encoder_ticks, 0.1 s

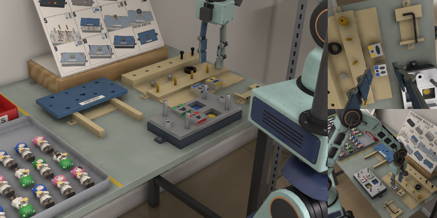R joints -13 31 -14 113 12 38 62, 477 11 918, 0 0 -100, -94 -33 0, 52. Torso joints 386. Base. Camera -579 741 1436, 77 -42 -48, -47 -88 2
1903,2396,1891,3334,2180,2476,2755,52,386,0,0,2048

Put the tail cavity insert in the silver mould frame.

1953,2451,1902,3295,2191,2455,2702,52,386,0,0,2048
